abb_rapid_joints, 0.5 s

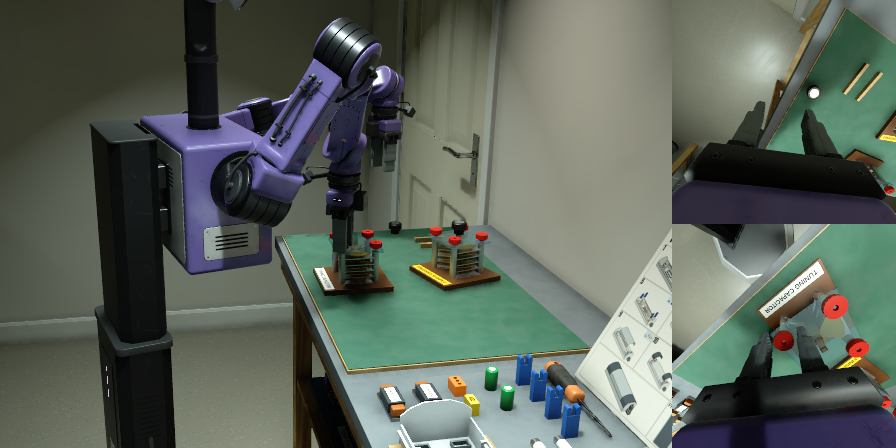R joints 158 20 42 137 -28 -55 124, 313 -95 116, 0 0 -100, 67 75 0, 36. L joints 91 38 106 68 -46 -134 -100, 613 273 177, 0 0 -100, 3 -100 0, 52. Torso joints 731. Base. Camera -423 -1548 673, 42 85 -30, 90 -44 2
T_ROB_R: MoveAbsJ [157.7,20.4,41.5,136.7,-27.7,-55.1,124.4], vmax, fine, tool0;
T_ROB_R: g_MoveTo 36.2;
T_ROB_L: MoveAbsJ [90.9,38.1,106.0,67.6,-46.3,-133.8,-100.2], vmax, fine, tool0;
T_ROB_L: g_MoveTo 52.2;
Set_torso [731.0];
Set_base [0.0,0.0,0.0];

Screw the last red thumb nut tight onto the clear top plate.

T_ROB_R: MoveAbsJ [147.4,29.5,49.2,136.8,-37.4,-65.6,89.9], vmax, fine, tool0;
T_ROB_L: MoveAbsJ [90.8,38.2,106.1,67.7,-46.4,-133.8,-100.3], vmax, fine, tool0;
